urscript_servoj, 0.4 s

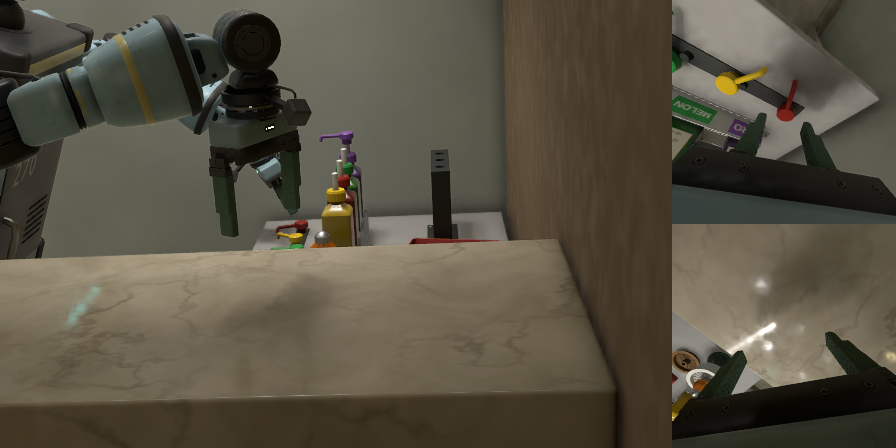R joints 123 54 -88 75 -86 103 -128, 551 -420 359, 0 1 -100, -50 -86 0, 110. L joints 74 88 -84 91 73 -37 -146, 427 619 71, 38 12 -92, -33 94 -2, 48. Torso joints 451. Base. Camera 769 -1621 705, -10 95 -29, 99 9 -7
servoj([2.1529, 0.9439, -1.5390, 1.3117, -1.4940, 1.7998, -2.2344]) # right
rq_move(0) # right
servoj([1.2889, 1.5298, -1.4726, 1.5927, 1.2793, -0.6451, -2.5530]) # left
rq_move(143) # left
set_torso([0.451])
set_base([0.000, 0.000, 0.0000])

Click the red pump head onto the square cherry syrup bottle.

servoj([2.1527, 0.9429, -1.5391, 1.3105, -1.4942, 1.7997, -2.2348]) # right
servoj([1.2742, 1.4808, -1.4766, 1.5276, 1.2712, -0.6288, -2.5527]) # left
set_base([0.000, 0.000, -0.0002])
